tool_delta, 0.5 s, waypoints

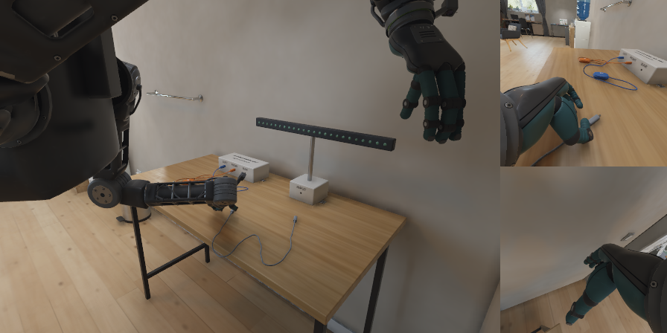R 267 75 411, 7 99 7, -2 7 -100, 96, tips 15 -12 123, 21 106 124, 4 106 125, -13 107 122. L -81 492 907, 36 79 49, 81 0 -59, 13, tips 17 -27 106, 17 -67 108, 6 -43 74, -10 -40 66. Base. Camera 523, 0 34 94, 100 0 0

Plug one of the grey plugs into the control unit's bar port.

R500500500 L503500536508483486501t500500500i500501499m500500500r500500500
